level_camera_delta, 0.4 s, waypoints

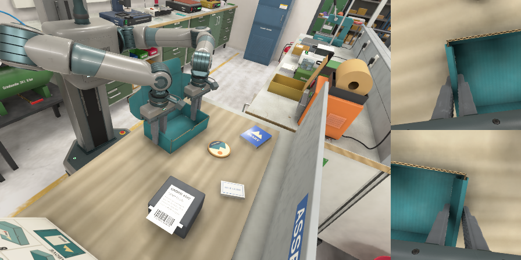R -77 541 575, 0 100 0, -63 0 -78, 25. L 63 547 749, 2 100 -1, -64 0 -77, 9. Base. Camera 584, 8 64 76, 99 -12 0

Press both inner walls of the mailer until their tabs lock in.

R503486497487519512505 L500518499501500502495
